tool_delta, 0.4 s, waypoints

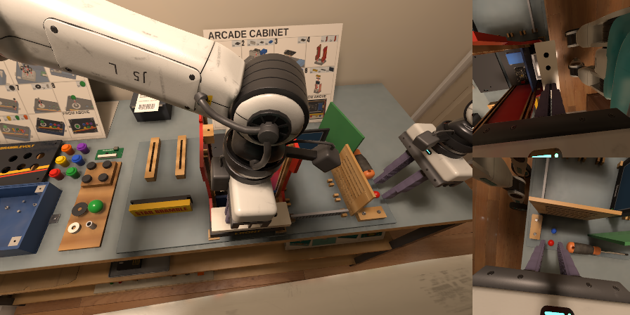R 381 485 259, -14 99 -1, -11 0 99, 32. L -7 377 146, -14 99 -1, 10 0 -99, 4. Base. Head -8 54. Camera 546, 0 81 59, 100 0 0

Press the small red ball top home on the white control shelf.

R494500525501499500500 L502480500500500500496 B500500500 E497499
